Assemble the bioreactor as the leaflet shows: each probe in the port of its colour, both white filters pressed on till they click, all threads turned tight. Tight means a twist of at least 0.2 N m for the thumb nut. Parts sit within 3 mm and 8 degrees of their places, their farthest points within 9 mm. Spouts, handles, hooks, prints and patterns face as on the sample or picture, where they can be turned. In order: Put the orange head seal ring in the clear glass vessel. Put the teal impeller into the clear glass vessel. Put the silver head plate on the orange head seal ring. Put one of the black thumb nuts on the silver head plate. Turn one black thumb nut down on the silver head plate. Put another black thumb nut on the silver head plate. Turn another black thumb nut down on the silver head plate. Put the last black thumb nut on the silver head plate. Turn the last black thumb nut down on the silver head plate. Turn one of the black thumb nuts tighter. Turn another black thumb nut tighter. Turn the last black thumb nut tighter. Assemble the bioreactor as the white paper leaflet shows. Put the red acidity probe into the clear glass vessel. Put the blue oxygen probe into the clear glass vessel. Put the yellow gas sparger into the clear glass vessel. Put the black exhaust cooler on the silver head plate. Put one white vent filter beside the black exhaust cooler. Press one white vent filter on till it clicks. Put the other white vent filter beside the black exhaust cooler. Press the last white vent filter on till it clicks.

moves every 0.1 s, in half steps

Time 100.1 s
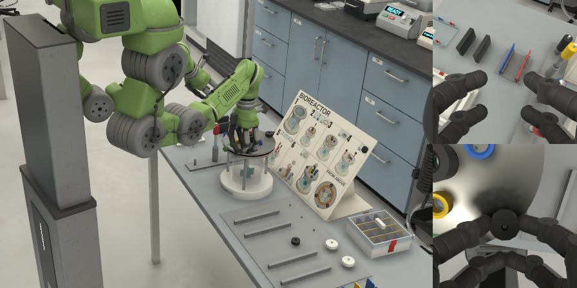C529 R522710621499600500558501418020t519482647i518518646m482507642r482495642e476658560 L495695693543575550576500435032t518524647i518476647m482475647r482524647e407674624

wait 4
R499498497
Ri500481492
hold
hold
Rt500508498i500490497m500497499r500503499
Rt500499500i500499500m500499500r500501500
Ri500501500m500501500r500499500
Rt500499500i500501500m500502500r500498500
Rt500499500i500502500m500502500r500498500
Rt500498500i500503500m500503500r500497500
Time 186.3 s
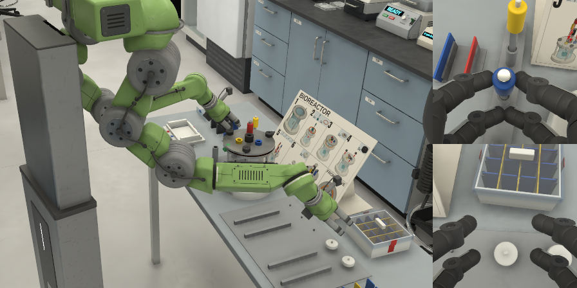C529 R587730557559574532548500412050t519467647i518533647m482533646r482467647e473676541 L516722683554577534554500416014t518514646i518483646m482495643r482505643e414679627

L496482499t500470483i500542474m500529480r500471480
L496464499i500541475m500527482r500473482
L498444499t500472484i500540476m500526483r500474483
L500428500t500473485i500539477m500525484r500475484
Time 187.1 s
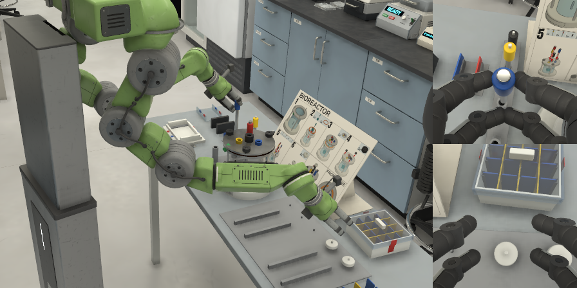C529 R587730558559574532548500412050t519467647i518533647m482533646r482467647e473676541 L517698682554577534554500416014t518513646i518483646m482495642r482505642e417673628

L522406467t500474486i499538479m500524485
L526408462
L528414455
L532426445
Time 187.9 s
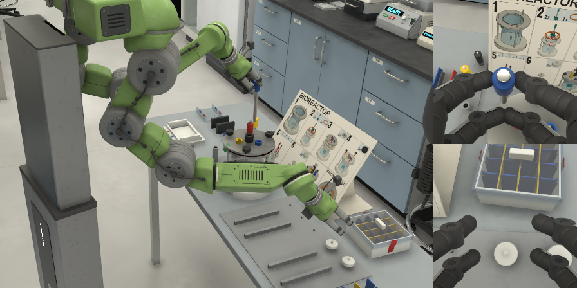C529 R587730557559574532548500412050t519467647i518533647m482533646r482467647e473676541 L531673657554577535554500416014t518513646i518483646m482495642r482505642e431661626

L520500418i499537479
L506502428
L497502446
L495502465
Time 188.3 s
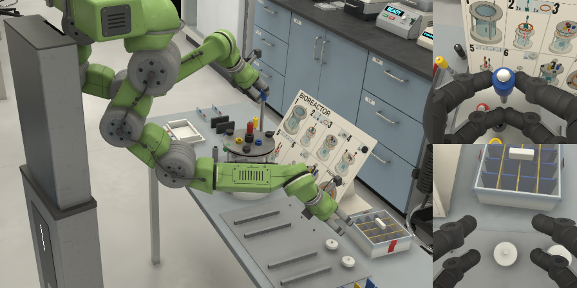C529 R587730557559574532548500412050t519467647i518533647m482533646r482467647e473676541 L534673642554577535554501416014t518513646i518483646m482495642r482505642e432661622

L498498482
L498498495
Li499537479
Li499537479
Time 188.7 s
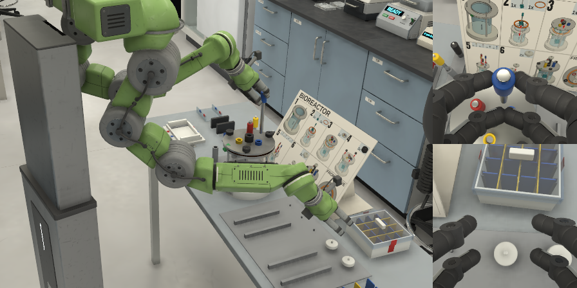C529 R587730557559574532548500412050t519467647i518533647m482533646r482467647e473676541 L534673640554577535554500416014t518513646i518483646m482495642r482505642e432661621

Li499537479
Li499537479
L496498501i499537479
Li498537479
Li498537479
Li498537479
Li498537479
L496498501i498537479
L494500494i498537479
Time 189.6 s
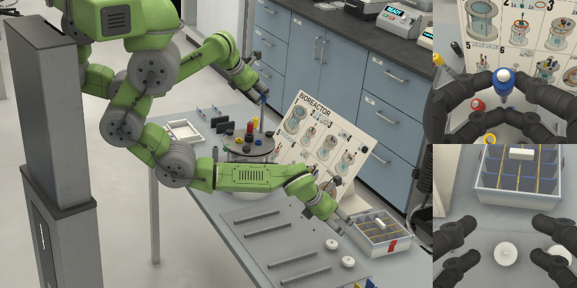C529 R587730557559574532548500412050t519467647i518533647m482533646r482467647e473676541 L534673640554577534554500416014t518513646i518483646m482495642r482505642e432661622

L491504482499500502500i498537479
L489508475i498537479
L488512473499500502500i498537479
L490514480i498537479
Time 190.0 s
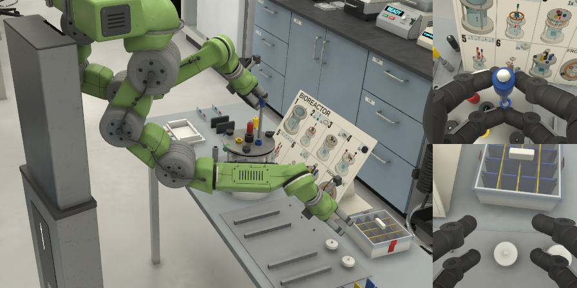C529 R587730557559574532548500412050t519467647i518533647m482533646r482467647e473676541 L533676634553578534553501415014t518513646i518483646m482495642r482505642e431661620

L494514492i498537479
L496516499i498537479
L497518501i498537479
L497514501i498537479
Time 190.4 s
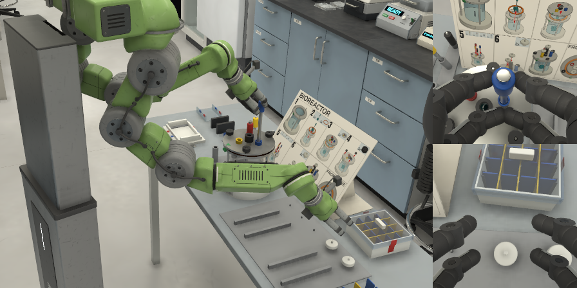C529 R587730557559574532548500412050t519467647i518533647m482533646r482467647e473676541 L533679634553577534554501416014t518513646i518483646m482495642r482505642e430662620

Li498537479
Li498537479
Li498537479
Li498537479
L498514499i498537479
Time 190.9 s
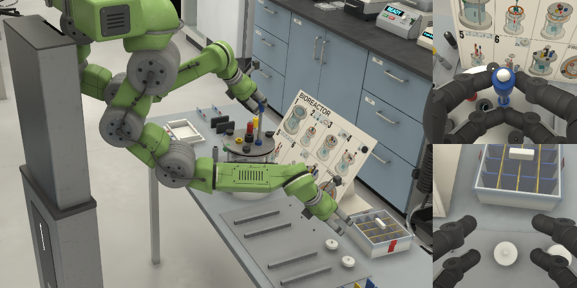C529 R587730557559574532548500412050t519467647i518533647m482533646r482467647e473676541 L533679634553577534553501416014t518513646i518483646m482495642r482505642e429663620

L496530499i498537479
L496550501i497537479
L495570502i497537480
L497582501i497538479m500524485
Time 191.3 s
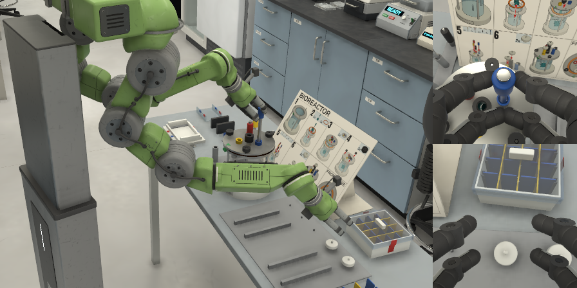C529 R586730557559574532548500412050t519467647i518533647m482533646r482467647e473676541 L533686634554577535554500416014t519513646i518484646m482495642r482505642e427665620

R499498502 L497586501i497538479
L497580501i497538479
L496568501i497538479
L496556501i497537479
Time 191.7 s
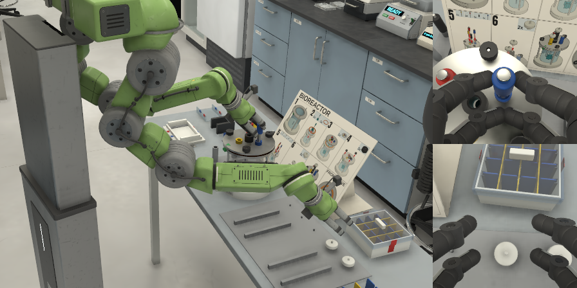C529 R587730557559574532548500412050t519467647i518533647m482533646r482467647e473676541 L533700634554577535554501416014t519513646i518484646m482495642r482505642e425670621

L496546501i497537479
L496538501i497537479
L496536501i497538479
L496530501i497538479
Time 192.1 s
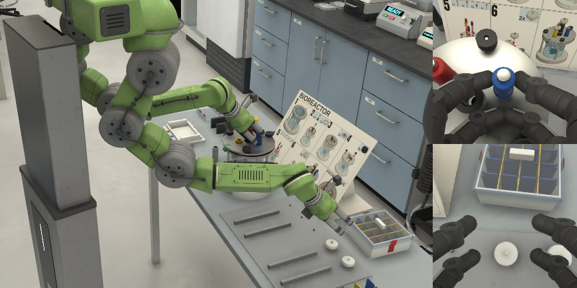C529 R587730557559574532548500412050t519467647i518533647m482533646r482467647e473676541 L533707634554577535554501416014t519513646i518483646m482495642r482505642e424671621

Li497538479
Lt500474486i497538478r500476485
Li497538478
Li497538478
L497516501t500486494i498521491m500513493r500487493
L497508501t499500500i500501500m500501500r500499500
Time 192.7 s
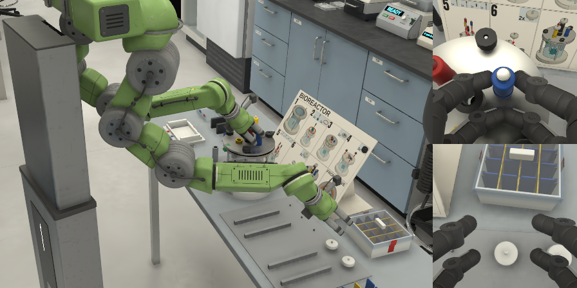C529 R586730557559574532548500412050t519467647i518533647m482533646r482467647e473676541 L533707634554576535554500416014t519513646i518483646m482495642r482505642e423672621

L497500501t500501500i500499500m500499500r500501500
L497496501t500502500m500499500r500501500
L497490501t500502500i500499500m500499500r500501500
Lt500502500i500498500m500498500r500502500
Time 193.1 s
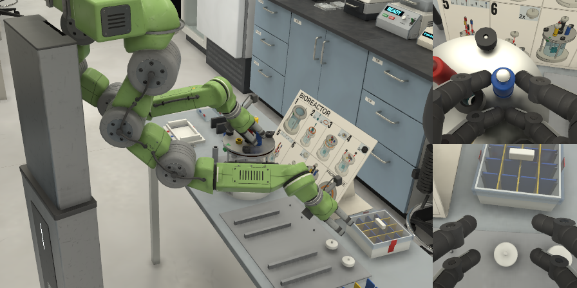C529 R587730558558574532548500412050t519467647i518533647m482533646r482467647e473676541 L533706634553578534553501415019t519516647i518481647m482493643r482507643e424671621

L496486501t500506500i500494500m500490502r500510502
L496474501i500495500m500488503r500512503
L497458501i500498500m500489503r500511503
L499444504t499502500i500501500m500493502r500507502
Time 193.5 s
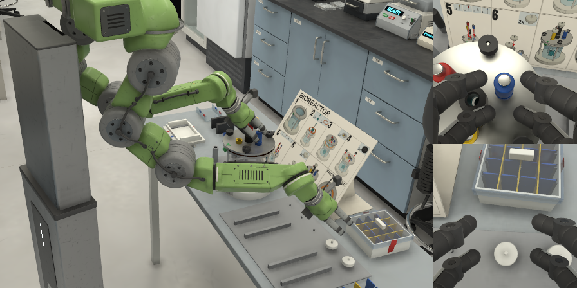C529 R587730557559574532548500412050t519467647i518533647m482533646r482467647e473676541 L532701634553578534553501415030t519522647i518476647m482482646r482518646e424670621

L499442523500502500500
L499454557500504500500m500498500r500502500
L500474587500504500500
L500486599501506498500m500499500r500501500
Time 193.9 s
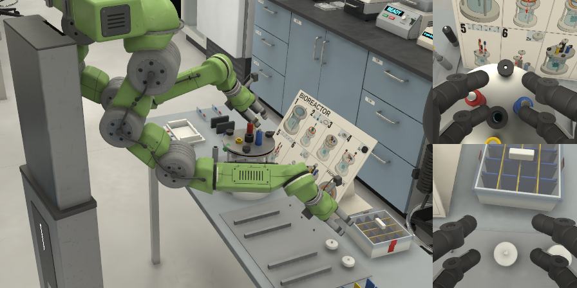C529 R587730557559574532548500412050t519467647i518533647m482533646r482467647e473676541 L533692644554578533551501414029t518523647i518477647m482478646r482522646e426667623

L498496603501506498500
L500500604501506498500
L500502604501506498500
L501506602501506496500
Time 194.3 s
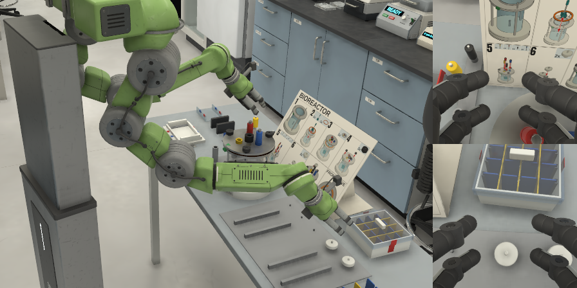C529 R587730558559574532548500412050t519467647i518533647m482533646r482467647e473676541 L534692666556577530547500412029t518523647i518477647m482478647r482522646e428667629

L498520597501506496500
L499534589503506497500
L499544576503506499500
L498544561501506498500
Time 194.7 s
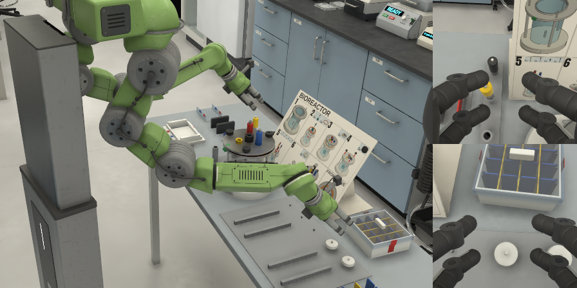C529 R587730558559574532548500412050t519467647i518533647m482533646r482467647e473676541 L534698685559576528543500410029t518523647i518477647m482478647r482522646e430669635

L498538544501504498500
L498528529
L499516516
L497506508
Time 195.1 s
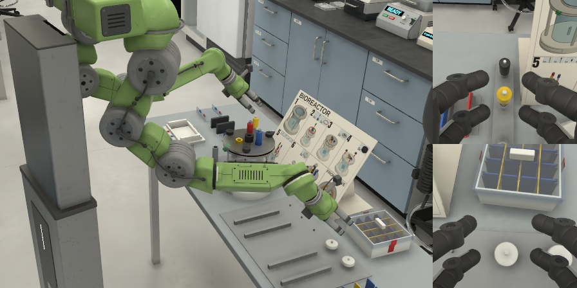C529 R587730558559574532548500412050t519467647i518533647m482533646r482467647e473676541 L534705692560576527541500409029t518523647i518477647m482478647r482522646e431670638

hold
hold
hold
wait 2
L501498498
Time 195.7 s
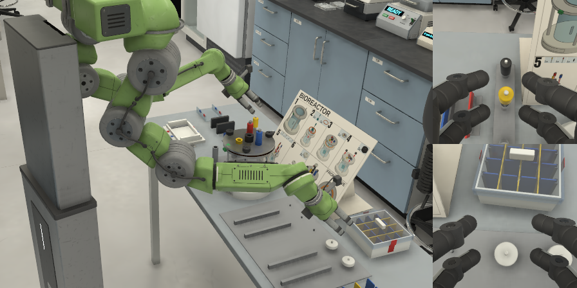C529 R587730558559574532548500412050t519467647i518533647m482533646r482467647e473676541 L534705692560576527541500409029t518523647i518477647m482478647r482522646e431670638

hold
hold
hold
L496514499500502500500t500503500i500497500m500496500r500504500
L497530497
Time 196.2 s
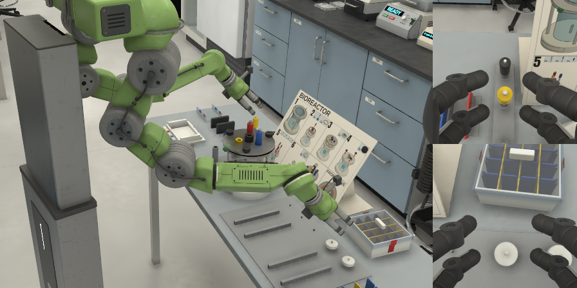C529 R587730558559574532548500412050t519467647i518533647m482533646r482467647e473676541 L534707692560576526541500409032t518524647i518476647m482476647r482524647e431670638

L497544497i500497500
L498548499501500498500
L498550499
L498546499
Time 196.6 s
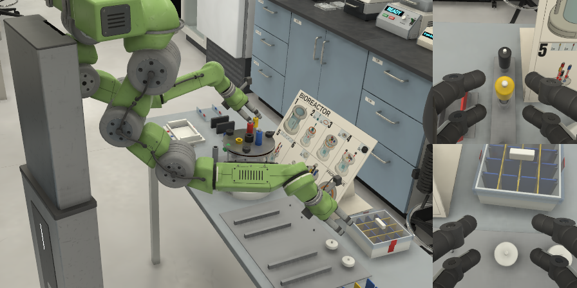C529 R587730558559574532548500412050t519467647i518533647m482533646r482467647e473676541 L534717692560575527541500409035t518526647i518474647m482474647r482526647e430673637

L498538499
L498528499
L496516499
hold
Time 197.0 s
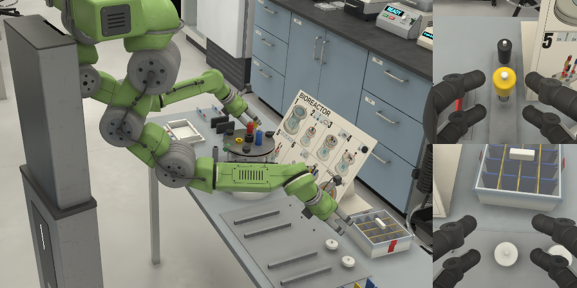C529 R587730558559574532548500412050t519467647i518533647m482533646r482467647e473676541 L534723692560575527541500409036t518526647i518474647m482474647r482526647e430675637

L498500499
hold
Lt500497500i500503500m500503500r500497500
Lt500492500i500509500m500508500r500492500
L496498501t500488500i500512500m500512500r500488500
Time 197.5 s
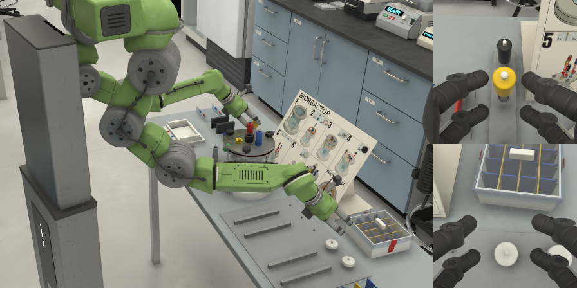C529 R587730558559574532548500412050t519467647i518533647m482533646r482467647e473676541 L535723692560575527541500409025t518520647i518479647m482479647r482521647e430675637

Lt500492500i500508500m500508500r500491500
L497498501t500490497i500515495m500515495r500486495
Lt500478488i500533482m500531483r500470483
Lt500467479i500547466m500542469r500458469
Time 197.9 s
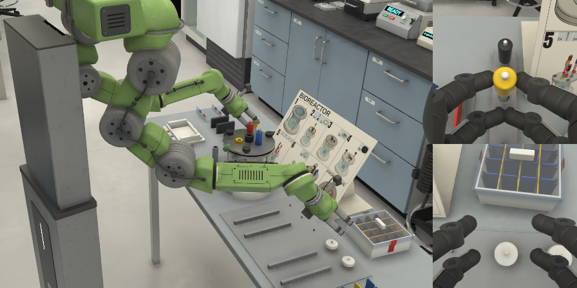C529 R587730558559574532548500412050t519467647i518533647m482533646r482467647e473676541 L534723692560575527541500409014t518514646i518484646m482495642r482505642e430675637

Lt500466478i500547465r500465473
L498496499t501465478i500549463m500535473r500464473
L498482499
L496464499t500471483i500544470m500530479r500470480
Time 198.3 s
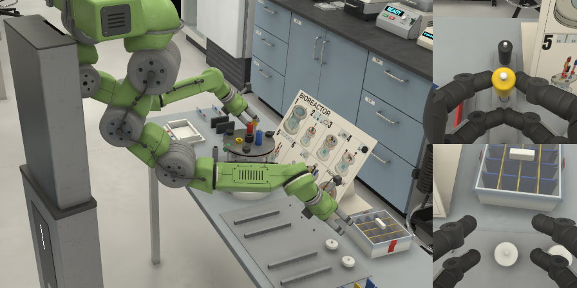C529 R587730558559574532548500412050t519467647i518533647m482533646r482467647e473676541 L534720692560575527541500409013t519513645i518484646m482495641r482504641e430674637

L496442499t500476488i500538478m500523486r500477486
L498426499t500482492i500530485m500516492r500485492
L498416495
L491414489500502500500t500478489i500534481m500521488r500480488
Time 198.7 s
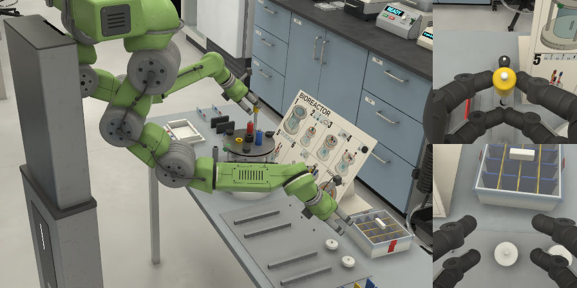C529 R587730558559574532548500412050t519467647i518533647m482533646r482467647e473676541 L534705691560575527541500409014t519514646i518484646m482495642r482505642e430671637

L483412471500504500500t500474486i500538477m500526484r500475484
L473416455500506500500t500471484i500542473m500529480r500472481
L468418445500506500500t500468481i500545469m500533476r500468477
L467420442499506502500t500466478i500548464m500535472r500465473
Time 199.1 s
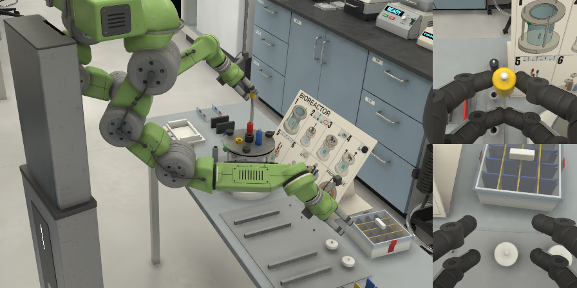C529 R587730558559574532548500412050t519467647i518533647m482533646r482467647e473676541 L529687682561575525537500407013t519514646i518484646m482495642r482505642e426667634

L466422438499506502500t500466479i500548465m500535473r500466474
L463428434500508500500t500467480m500534474
L460446425498508499500
L457464417497508501500
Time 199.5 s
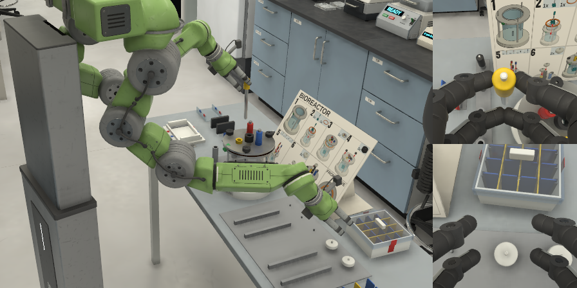C529 R587730558559574532548500412050t519467647i518533647m482533646r482467647e473676541 L521674667563575522532500405013t519514646i518484646m482495642r482505642e420663629

L455482410499508502500t500468480i500547466r500467475
L457494409500510500500
L470502416498510499500
L483506426497508501500
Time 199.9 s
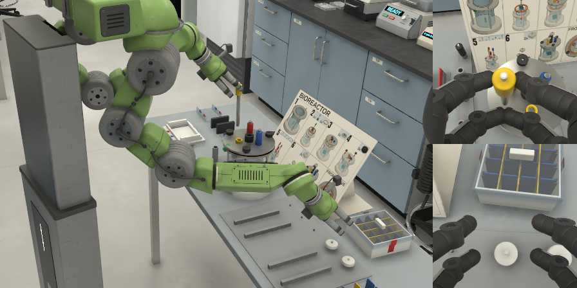C529 R586730557559574532548500412050t519467647i518533647m482533646r482467647e473676541 L514673649564575518526500404013t519514645i518484646m482495642r482505642e409663624

L494508443499506502500
L500506462t500469482i501545469m500532477r500469478
L501502479498504499500t500475487i501539477m500525484r500475485
Lt500481491i501531484m500517490r500483491
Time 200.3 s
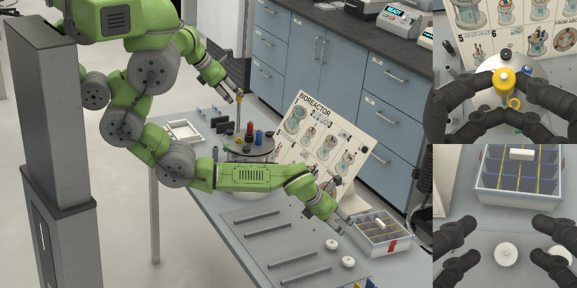C529 R587730558559574532548500412050t519467647i518533647m482533646r482467647e473676541 L515674642564575515524500403014t519514646i518484646m482495642r482505642e407664623

Lt500485494i501526488m500512494r500488494
Li501526488
Li501525488
Li501525489r500488494
